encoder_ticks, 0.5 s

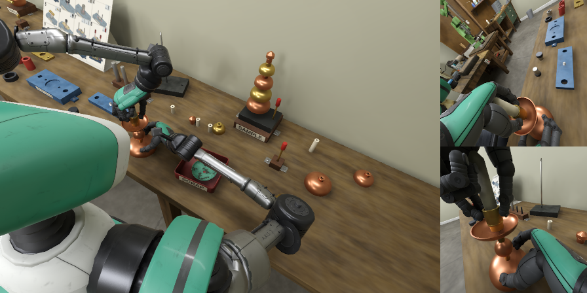R joints 65 37 -79 110 -132 28 -107, 458 109 34, -18 73 -66, 93 34 12, 58, tips 18 10 125, 24 81 125, 9 83 125, -10 41 62, -21 39 56. L joints 135 14 -126 89 124 -106 173, 454 123 153, 0 0 -100, 45 -89 0, 24, tips 15 -27 125, 24 -66 126, 6 -67 125, -10 -41 66, -21 -39 60. Torso joints 228. Base. Camera -11 -249 717, 61 12 -79, 27 -96 6
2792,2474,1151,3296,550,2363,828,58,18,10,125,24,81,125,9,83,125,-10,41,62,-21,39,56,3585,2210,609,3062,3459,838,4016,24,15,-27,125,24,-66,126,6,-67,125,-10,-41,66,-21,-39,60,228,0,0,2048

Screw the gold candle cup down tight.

2793,2469,1144,3287,557,2366,825,43,15,15,125,24,80,125,6,81,125,-10,42,60,-22,40,55,3590,2215,615,3085,3424,846,3970,7,16,-41,121,23,-56,124,6,-61,123,-10,-41,63,-20,-39,57,228,0,0,2048
